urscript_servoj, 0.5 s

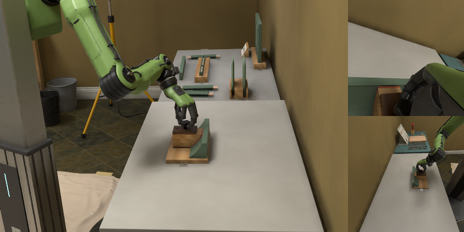R joints -17 36 110 -104 110, 289 -434 102, 0 0 -100, -22 -98 0, 31, tips 14 23 124, 24 69 125, 7 69 125, -10 42 56. Torso joints 893. Base. Camera -1076 -1287 771, 78 51 -37, 53 -84 -5
servoj([-0.3017, 0.6310, 1.9235, -1.8095, 1.9225])
rq_move(172)
set_thumb([0.014, 0.023, 0.124])
set_index([0.024, 0.069, 0.125])
set_middle([0.007, 0.069, 0.125])
set_ring([-0.010, 0.042, 0.056])
set_torso([0.893])
set_base([0.000, 0.000, 0.0000])

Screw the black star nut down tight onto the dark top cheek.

servoj([-0.6493, 0.8855, 2.0267, -1.1559, 1.5812])
rq_move(160)
set_thumb([0.014, 0.020, 0.124])
set_index([0.024, 0.071, 0.125])
set_middle([0.007, 0.072, 0.125])
set_base([0.000, 0.000, -0.0005])
